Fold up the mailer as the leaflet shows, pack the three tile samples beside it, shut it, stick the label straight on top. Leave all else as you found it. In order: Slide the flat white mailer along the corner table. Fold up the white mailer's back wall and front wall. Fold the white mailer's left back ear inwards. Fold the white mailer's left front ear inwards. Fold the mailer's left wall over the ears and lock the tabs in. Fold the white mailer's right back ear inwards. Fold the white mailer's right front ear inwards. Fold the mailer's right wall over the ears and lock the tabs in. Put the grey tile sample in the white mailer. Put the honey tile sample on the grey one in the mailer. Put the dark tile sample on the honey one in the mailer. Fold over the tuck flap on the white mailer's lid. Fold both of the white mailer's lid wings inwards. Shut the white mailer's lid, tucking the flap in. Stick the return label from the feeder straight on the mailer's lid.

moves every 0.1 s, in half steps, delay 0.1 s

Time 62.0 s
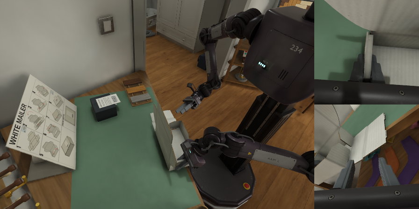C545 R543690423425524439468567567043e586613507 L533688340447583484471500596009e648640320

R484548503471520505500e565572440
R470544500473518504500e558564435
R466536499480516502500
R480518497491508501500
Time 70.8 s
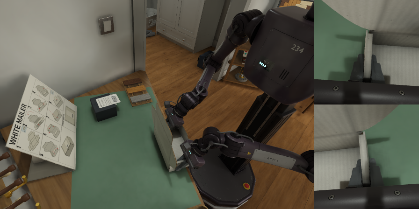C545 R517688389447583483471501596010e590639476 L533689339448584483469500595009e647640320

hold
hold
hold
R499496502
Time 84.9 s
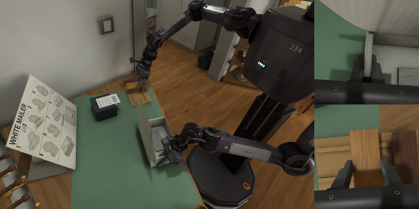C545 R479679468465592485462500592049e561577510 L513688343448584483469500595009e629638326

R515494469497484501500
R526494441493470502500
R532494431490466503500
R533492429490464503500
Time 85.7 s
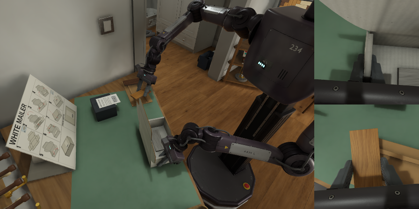C545 R489677444474589463427507568049e560579510 L513688343448584483469500595009e629638326

R540480427493464496500
R540478425493464496500e475518479
R540474425493464496500
R541474423494464494500
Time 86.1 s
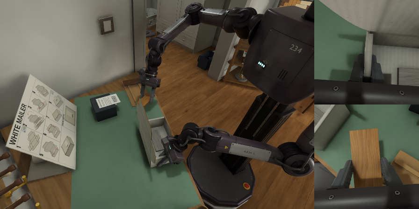C545 R497673427489587453412513545049e557582507 L513688343448584483469500595009e629638326

R541478423496464494500
R537480422499464497500
R534484419500464500500
R530490417502464505500
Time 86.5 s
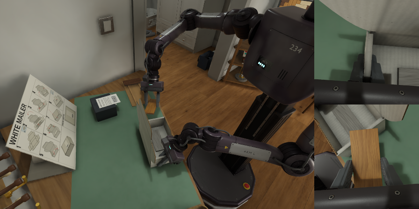C545 R505668410505586450403516519049e551587500 L513688343448584483469500595009e629638326

R526496418504464508500
R523500419505466510500
R518502422506468513500
R516508421507468515500
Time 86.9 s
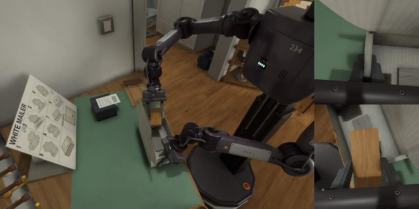C545 R510668392513588455401510492049e542594487 L513688343448584483469500595009e629638326

R514518422507468515500
R513532431507470515500
R508560456505482510500
R504584482
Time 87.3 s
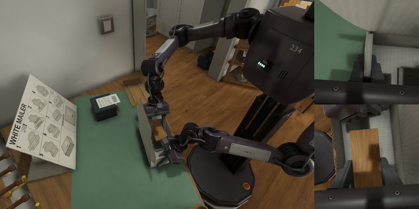C545 R512674376512592463405501470049e535598470 L513688343448584483469500595009e629638326

R503576499499500502500
R504548501499500502513
R504522501
hold
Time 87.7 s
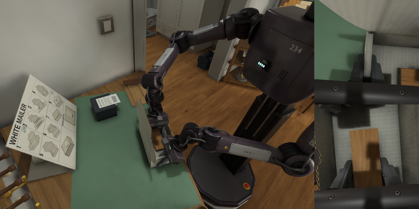C545 R513688375512592464405500469049e536603464 L513689343448584483469500595009e629638326

hold
hold
hold
R501490503
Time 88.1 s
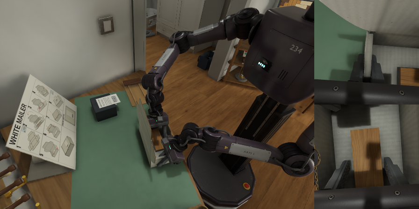C545 R513689375511592464405500469062e536603464 L513688343448584483469500595009e629638326

R499452508
R496414518500502500500
R497414541501510503500
R496436566501520504505
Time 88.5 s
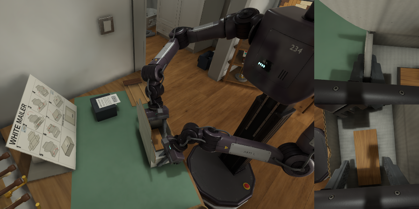C545 R512677378510592463404499471062e536600468 L513688343448584483469500595009e629638326

R497462590502528507500
R495480602503532510507
R491488602501534509500
R487490599502536507500
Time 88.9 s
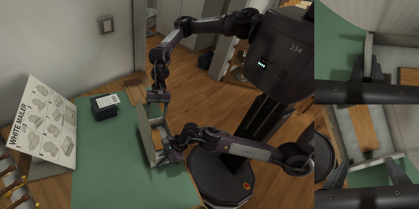C545 R510670399497593464401493492069e542593487 L513688343448584483469500595009e629638326

R480490597502536507500
R473492592502536507500
R463496585502536505500
R456496580501536504503
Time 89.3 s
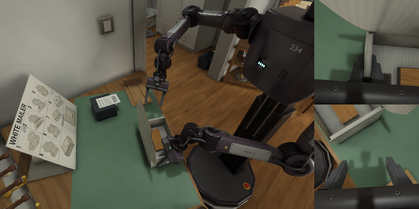C545 R505668420482593468403488520069e552584503 L513688343448584483469500595009e629638326

R450496578501538503500
R448498577501538503500
R449500576499536502500
R450502578499536502500
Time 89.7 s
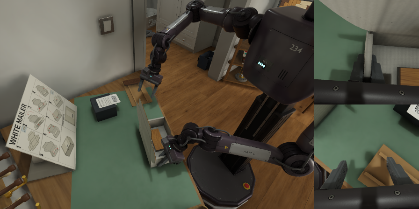C545 R493668437472593475412487546072e558579508 L513688343448584483469500595009e629638326

R451504583497538501500
R456508586496538499500
R459512590494536498500
R464514593492536497500
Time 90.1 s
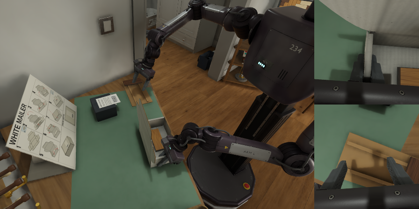C545 R483669453467592481427488567072e560576510 L513688343448584483469500595009e629638326

R467518597491536497500
R467520597491534497500
R469520597491534495500
R472518590491532495500
